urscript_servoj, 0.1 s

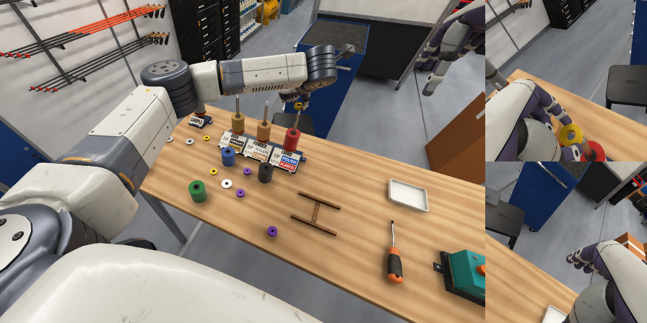R joints 100 32 -66 91 -113 98 -128, 610 -134 455, 0 0 -100, 100 0 0, 96, tips 15 -12 123, 21 106 124, 4 106 125, -13 107 122, -28 104 102. L joints 87 21 -84 80 45 -92 118, 701 101 264, 28 -20 -94, -59 -81 0, 14, tips 15 -26 124, 15 -65 125, 7 -44 65, -10 -42 58, -21 -41 52. Torso joints 817. Base. Head 25 51. Camera 119 33 643, 57 27 -78, 43 -90 0
servoj([1.7392, 0.5604, -1.1562, 1.5894, -1.9725, 1.7133, -2.2256]) # right
rq_move(0) # right
set_thumb([0.015, -0.012, 0.123]) # right
set_index([0.021, 0.106, 0.124]) # right
set_middle([0.004, 0.106, 0.125]) # right
set_ring([-0.013, 0.107, 0.122]) # right
set_little([-0.028, 0.104, 0.102]) # right
servoj([1.5187, 0.3645, -1.4747, 1.4021, 0.7876, -1.6106, 2.0533]) # left
rq_move(218) # left
set_thumb([0.015, -0.026, 0.124]) # left
set_index([0.015, -0.065, 0.125]) # left
set_middle([0.007, -0.044, 0.065]) # left
set_ring([-0.010, -0.042, 0.058]) # left
set_little([-0.021, -0.041, 0.052]) # left
set_torso([0.817])
set_base([0.000, 0.000, 0.0000])
set_head([0.4411, 0.8882])

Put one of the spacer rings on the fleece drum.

servoj([1.7400, 0.5595, -1.1562, 1.5905, -1.9724, 1.7144, -2.2240]) # right
servoj([1.5042, 0.3413, -1.4798, 1.3633, 0.7736, -1.5894, 2.0507]) # left
rq_move(255) # left
set_thumb([0.016, -0.033, 0.123]) # left
set_index([0.016, -0.059, 0.124]) # left
set_little([-0.021, -0.042, 0.052]) # left
